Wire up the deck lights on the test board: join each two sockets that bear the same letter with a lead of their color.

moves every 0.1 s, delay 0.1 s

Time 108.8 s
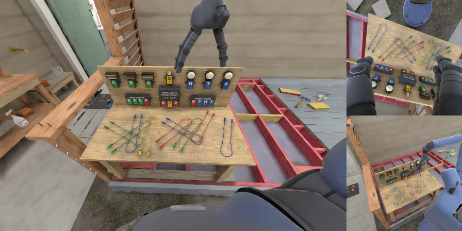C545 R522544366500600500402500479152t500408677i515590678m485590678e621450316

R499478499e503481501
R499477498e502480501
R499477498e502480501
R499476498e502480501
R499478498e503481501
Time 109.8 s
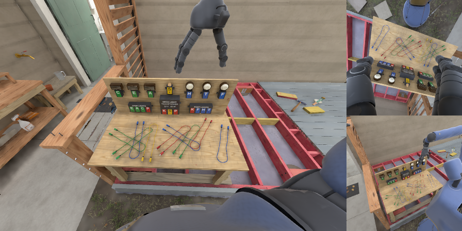C545 R522544366500600500402500479152t500408677i515590678m485590678e621450316

R499478498e503482501
R499479498e503482501
R499479498e502481501
R499478498e502481501
R498478498e502481501
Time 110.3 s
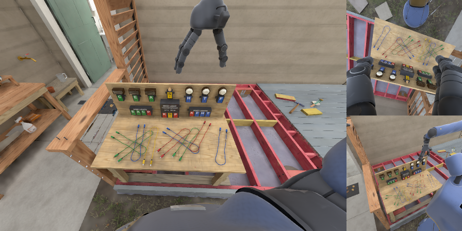C545 R523544366501600500402501479152t500408677i515590678m485590678e621450316

R498478498e503481501
R499480498e503482502
R499483498e504484504
R499489498e504490503
R499494498e503497501
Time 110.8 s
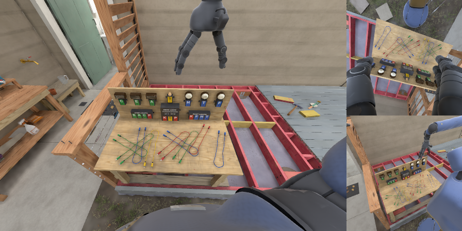C545 R522546366500600500402500479152t500408677i515590678m485590678e622451317

hold
hold
hold
hold
B500500502
B500500513
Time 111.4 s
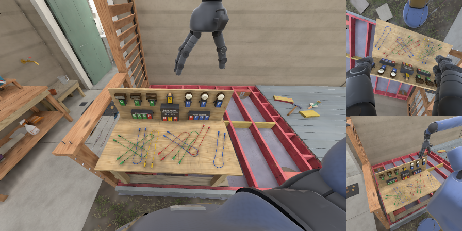C545 R522546365500600500402500479152t500408677i515590678m485590678e622450316

B500500529
B500500545
B500500557
B500500563
B500500562
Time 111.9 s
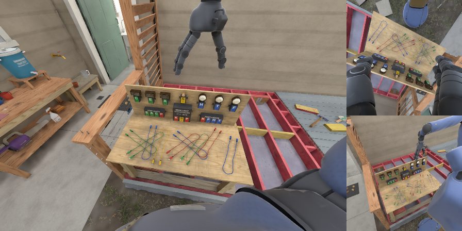C545 R522546366501600500402501479152t500408677i515590678m485590678e621450317

B500500555
B500500542
B500500525
hold
hold
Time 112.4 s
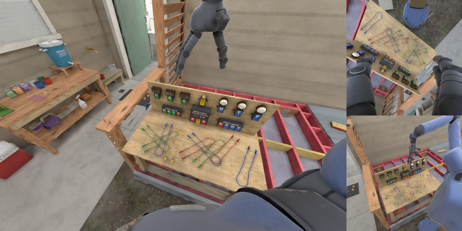C546 R523546365501600500402501479152t500408677i515590678m485590678e622450316

hold
hold
hold
hold
hold
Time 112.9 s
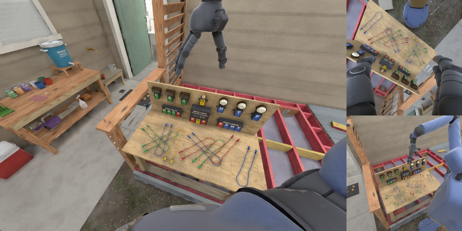C545 R522546366501600500402501479152t500408677i515590678m485590678e621450316

hold
hold
hold
R499499498
hold
hold
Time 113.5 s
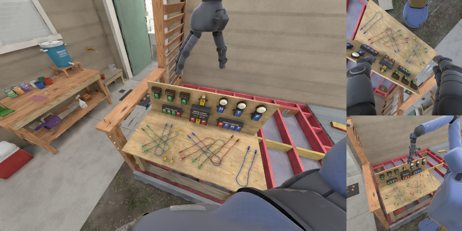C545 R523546365500600500402500479152t500408677i515590678m485590678e622450316

hold
R502505499t500507500i500493500m500493500e503499495
R505512499t500512500i500488500m500488500e503497491
R506515499t500511500i500489500m500489500e505501495
R506513500t500509499i500490499m500490499e508506502
R503507500t500507499i500489499m500489499
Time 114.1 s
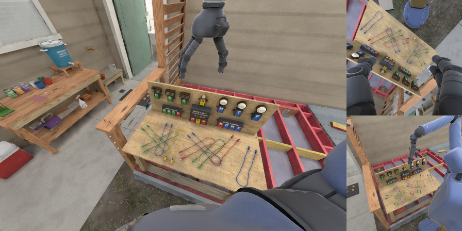C545 R525552366501600500402501479134t500421677i515577678m485577678e623450315

Rt500506500i500489500m500489500
Rt500506500i500488500m500488500
Rt500507500i500487500m500487500
Rt500508500i500488500m500488500
R499499498t500508500i500488500m500488500
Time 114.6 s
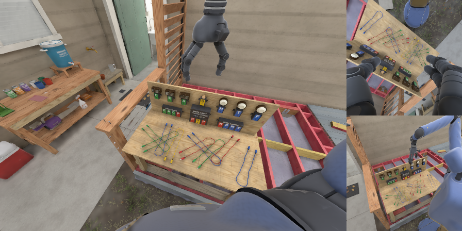C545 R525553366500600500402501479105t500431677i515559678m485559678e623450315

R499499498t500508500i500488500m500488500
R498498497t500509500i500488496m500488496
Rt500509500i500488491m500488491
Rt500510500i500487485m500487485
Rt500510500i500488486m500488486
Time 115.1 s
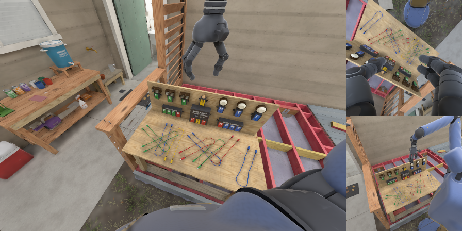C545 R525553366500600500402500479073t500444677i515540670m485540670e623450315

Rt500510496i500489490m500489490
Rt500512490i500490496m500490496
Rt500512486i500491499m500491499
R500499498t500513486i500495500m500495500
R501499499500501500500t500510491i500495500m500495500
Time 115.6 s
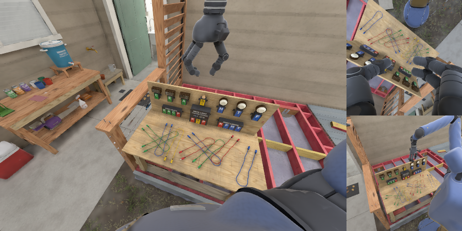C545 R525553366500600500402500479043t500461666i515526660m485526660e623450314

R503499501t500508495
R506499503501502501500t500506499i500498500m500498500
R509499504501502501500t500505500
R512499504501503501500t500506500e512505493
R513500505501504501500t500504499i500498499m500498499e513505491
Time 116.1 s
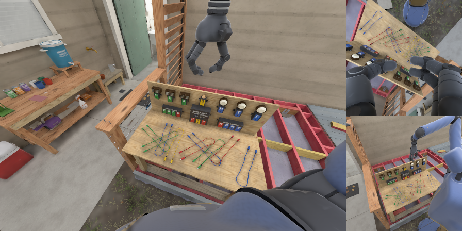C545 R529553368499600501402499482028t500472659i515523660m485523660e627452312

R515501506501504502500t500501500i500500499m500500499e515508492
R518501508501504502500t500501500i500500499m500500499e518509492
R521501509502505502500t500501500i500501500m500501500e519510491
R523503509502505502500e520512490
R525503509501505502500e521513489
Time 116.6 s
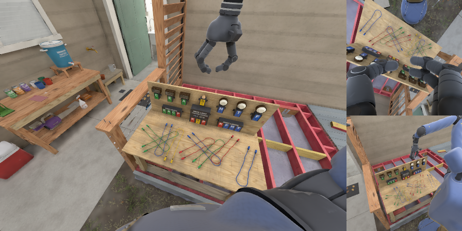C545 R539554373495600503401496491024t500475659i515522659m485522659e636456307

R526504509501506502500e522514488
R528506509501507502500e524516488
R530508509502507503500e525518486
R532509509502507503500e526519485
R533511508501507503500e526521486
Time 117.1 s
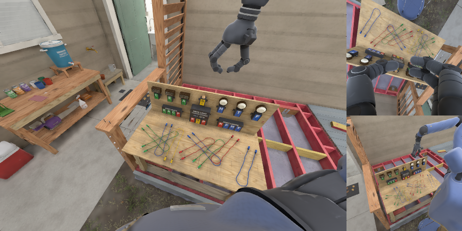C545 R557559379490599505401489503024t500476658i515522660m485522660e648464300

R534514508501507503500e526524486
R535517507501507503500e527526486
R534519506500508504500e527528486
R534521505500508504500e526529486
R534525503500507504500e526533486
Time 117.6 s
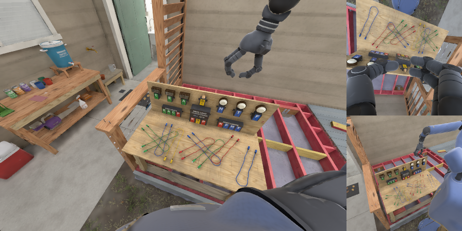C545 R574568383483598507403482516024t500476658i515522660m485522660e661478292

R532527502500507503500e525534488
R531531501499507503500e524536489
R529534501499507504500e523538489
R526537500499506504500e522540490
R524540499498506504500e521542492
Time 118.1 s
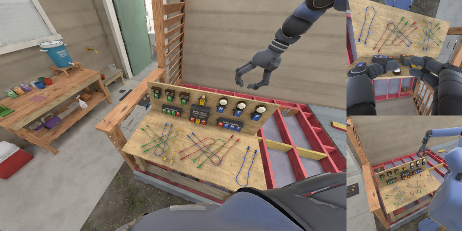C545 R591585385476597508407475528024t500476658i515522660m485522660e674497286

R522543497498507503500e519543493
R521543497498509502500e517542492
R519540497498510501500e513538494
R517537497498511500500
R514537496498511499500
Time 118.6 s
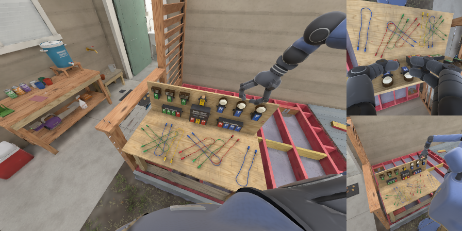C545 R602608384471596508415471543024t500476658i515522660m485522660e681518282

R512537496497511499500e508532498
R510537496497510499500e506534501
R507538497497509499500e505532502
R504539496497509498500e504530503
R501538495497508498500e503529504
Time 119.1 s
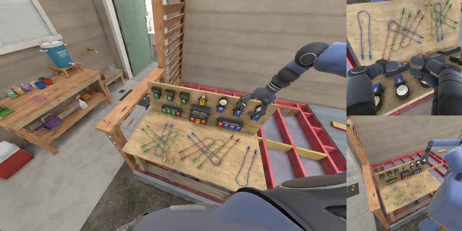C545 R609629383473596507424474560024t500476658i515522660m485522660e685535283

R498537495497508498500e501531507
R496535496497507498500e500528508
R494535496497506498500e500526509
R493536496497506498500e498526510
R492533497498506498500e497524510
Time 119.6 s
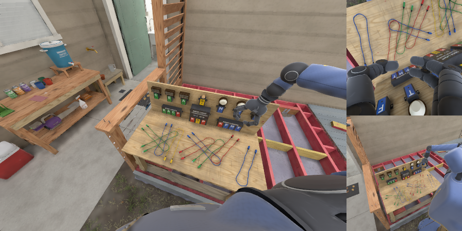C545 R608649381477597505432480571024t500476658i515522660m485522660e684550287

R490532496498505497500
R489530496498504497500e496524513
R488528497498503497500e495517515
R486530497498503497500e493516518
R483535496497504496500e492521520
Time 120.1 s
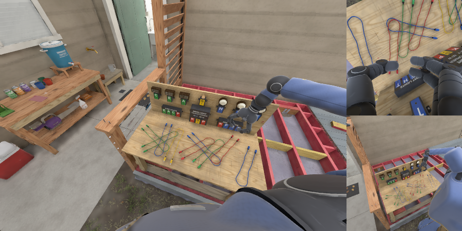C545 R604664380481598503436485576024t500476658i515522660m485522660e682561293

R482534497498503496500e490522522
R484529498498502496500e491519519
R487521498499502496500e492514516
R488517498500502496500e493513513
R489516498500501496500e493512513
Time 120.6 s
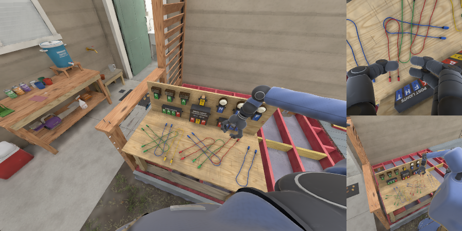C546 R596681379488599500440493579024t500476658i515522660m485522660e678570303

R489515498499500497500e492509515
R490513499500500497500e493507513
R490512500500501497500e493508512
R492511499500501497500e493505512
R492509499500500497500e494504511
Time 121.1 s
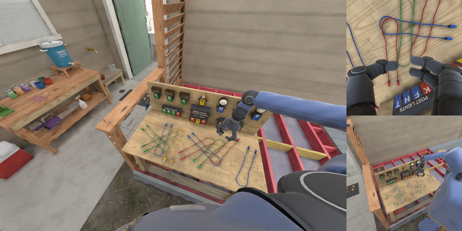C545 R591689379493600499440497580024t500476658i515522660m485522660e674575310

R493507500501500497500e494504510
R493506499500500497500e495504509
R494505499500500497500e495505508
R495505500e496502507
R496504500501500498500
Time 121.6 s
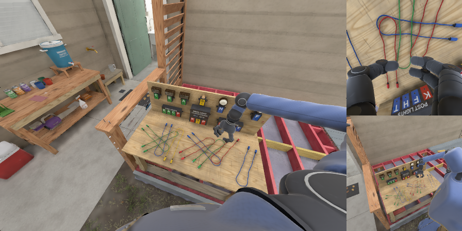C545 R589693379498600499440499580024t500476658i515522660m485522660e671577316

R496502500
R496501499
R497500499500500499500
hold
hold
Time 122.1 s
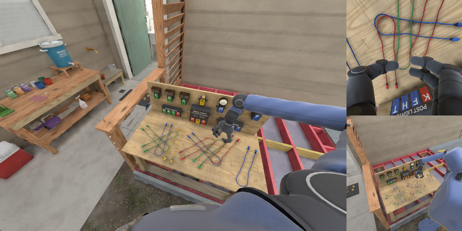C545 R588694379500600500440500580024t500476658i515522660m485522660e669578318

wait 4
R499498499
hold
hold
R499495494
R500492489
R511489484
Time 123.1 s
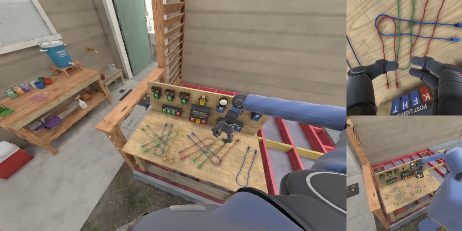C546 R588693377500600500440500580024t500476658i515522660m485522660e670577316

R525489483501499501500
R543496491502499502500
R556504501502499502500
R561511511503499502500
R560517517503498502500
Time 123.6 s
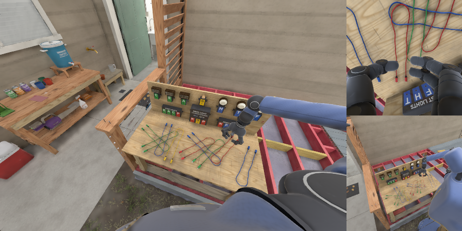C545 R611693376497600503439496579024t500476658i515522660m485522660e680566300

R555521523503498502500
R549523526503499502500
R538524525503499501500
R525522523
R513516517502500500500e495508511
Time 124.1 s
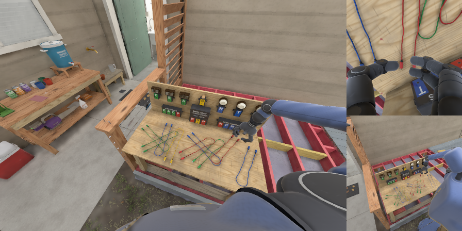C545 R635707390494600506437492577024t500476658i515522660m485522660e680567298

R505510511
R500503506
R498500500
hold
hold
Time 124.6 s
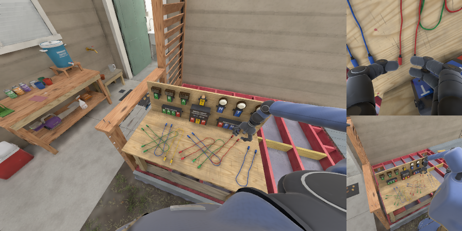C545 R636709392494600507437491577024t500476658i515522660m485522660e679568300

hold
hold
R498499500
hold
R499498500
hold
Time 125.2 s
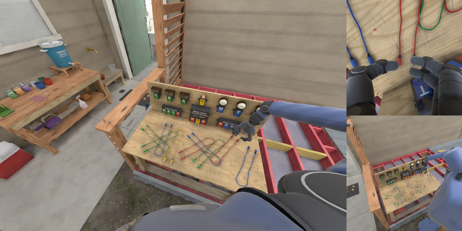C545 R636710392494600507437491577024t500476658i515522660m485522660e679568300

hold
hold
R500500497t500501500i500499500m500499500
R501502496t500505498i500496499m500496499
R502506495499499499500t500502499i500499500m500499500
R503509494t500506497i500495498m500495498
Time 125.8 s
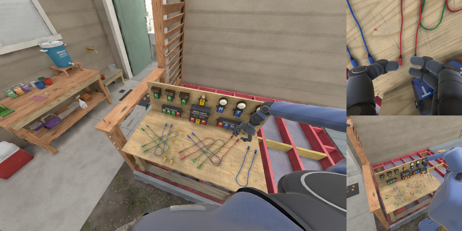C545 R637711391495600506436492577019t500479657i515520659m485520659e679568301

R502514495499500499500t500501500i500499500m500499500
R502517496499500498500t500504499i500496499m500496499
R500517497t500497502i500502501m500502501
R499514498t500497502i500502501m500502501
R499509499
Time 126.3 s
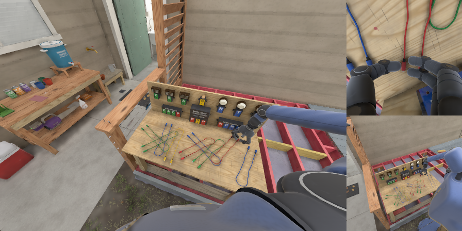C546 R638720390496600505436494577017t500479658i515519659m485519659e677572303

R500505499
hold
hold
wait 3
R499498498
hold
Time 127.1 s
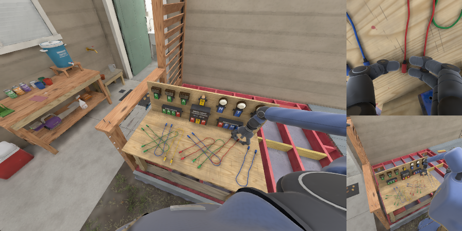C545 R638722390496600505436494577020t500478659i515520660m485520660e677573303

hold
R500498499
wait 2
R499501499
R499503499
R499504499
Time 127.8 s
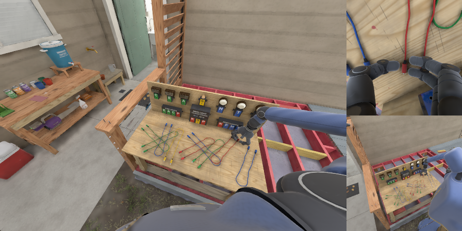C545 R638723390496600505436494577020t500478659i515520660m485520660e677574304

R499503499
R499504499
R499504499
R499504499
R499503499
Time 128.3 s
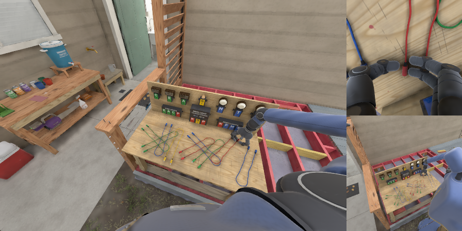C545 R638726390496600505436494577020t500478659i515520660m485520660e676575304

R499503499
R499504500
R499504500
R499497499
hold
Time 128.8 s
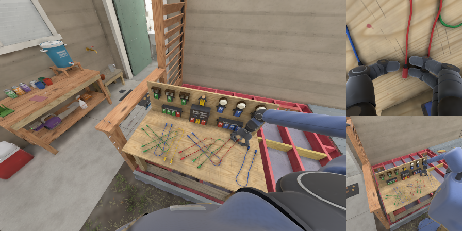C545 R638727390497600505436494577020t500478658i515520660m485520660e676576305

hold
hold
hold
hold
Rt500506500i500496500m500496500
R499499500
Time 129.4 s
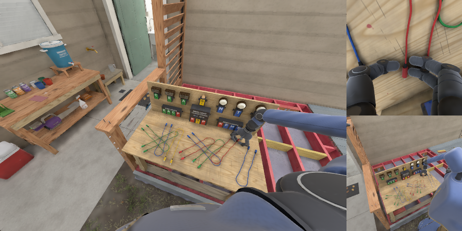C545 R638727390496600505436494577020t500478658i515520660m485520660e676576305

Ri500496500m500496500
R499498499t500504500i500496500m500496500
Ri500496500m500496500
Rt500503500i500496500m500496500
Rt500501500i500496500m500501500
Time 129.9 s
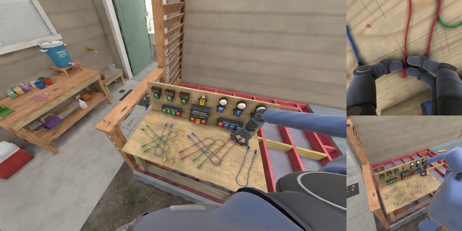C545 R638727390496600505436494577006t500485659i515514660m485515660e676576305

Rt500498500i500496500
Ri500496501
Ri500496500
Ri500495500
Ri500495500
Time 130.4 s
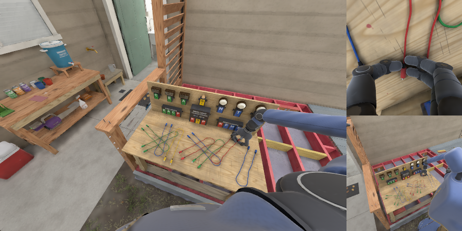C545 R638727390496600505436494577006t500483659i515509660m485516660e676576305

Ri500495500
Rt500502499i500500499m500499500
Rt500508496i500497497m500495498
Rt500506498i500498498m500496499
Rt500503499i500499499m500498499
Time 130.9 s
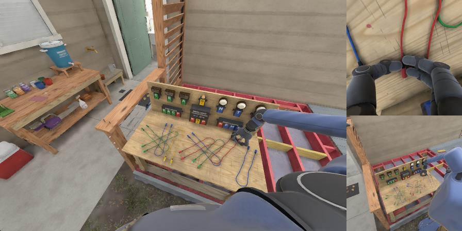C545 R638727390496600505436494577002t500486658i515505659m485515660e676576305

Rt500503499i500498499m500497499
hold
Rt500504498i500497499m500496499
hold
Rt500505497i500496498m500495498
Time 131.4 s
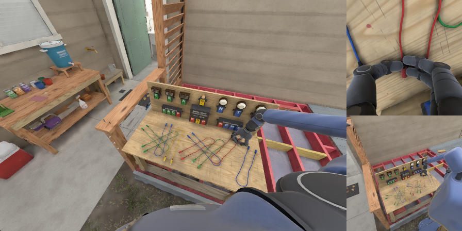C545 R638727390496600505436494577002t500486658i515506660m485515660e676576305

Rt500506497i500495498
hold
hold
Rm500495498
R500496498
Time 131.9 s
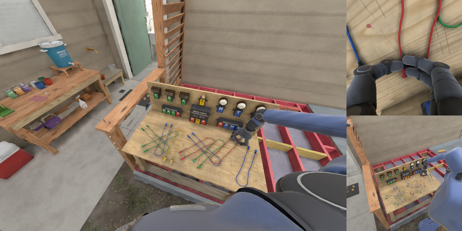C545 R638727390496600505436494577001t500486658i515505660m485514660e676576305

R499491498
R497482497500498500500t500506497
R492472493500496499500
R482466488500493499500
R464467484499489498500t500507497i500495497m500494498
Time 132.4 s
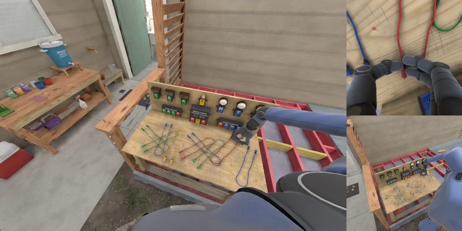C546 R636718388497600505433494574001t500486658i515505660m485514660e678571301

R447474485499487498500t500508495i500494496m500493497
R437484494499486497500t500509495i500493496m500492497
R434492506499485497500t500511494i500491495m500491496
R439497521500485498500t500512493m500490495e474526542
R451500531500486498500i500491494
